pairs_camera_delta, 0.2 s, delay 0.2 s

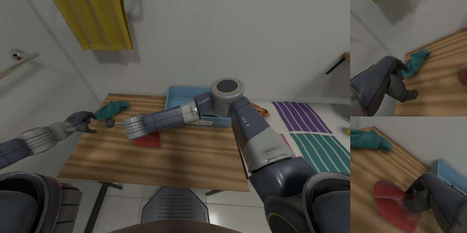R -167 65 613, -12 60 79, 1 -80 60, 1, tips 15 37 123, 16 60 124, 7 45 62, -10 43 56, -22 42 51. L -402 40 581, 8 36 93, 20 91 -37, 35, tips 15 -12 124, 15 -82 126, 6 -44 74, -10 -40 66, -22 -39 59. Base. Head 0 52. Camera 615, 0 -61 -79

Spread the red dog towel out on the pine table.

R: position x=+1 y=+0 z=-1 rotation rx=-0.1 ry=-0.8 rz=+0.6 grip=-1 thumb thumb_x=+0 thumb_y=+9 thumb_z=-3 index index_x=+1 index_y=-9 index_z=-3 middle middle_x=+0 middle_y=+0 middle_z=+1 ring ring_x=+0 ring_y=+0 ring_z=+0 little little_x=+1 little_y=-1 little_z=+1 | L: position x=+7 y=-3 z=+0 rotation rx=-0.7 ry=+1.3 rz=-0.3 grip=+1 thumb thumb_x=+0 thumb_y=+0 thumb_z=+0 index index_x=+0 index_y=+0 index_z=+0 ring ring_x=+0 ring_y=+0 ring_z=-1 little little_x=+0 little_y=+0 little_z=+0 | base forward=+0 left=+0 turn_left=+0.0
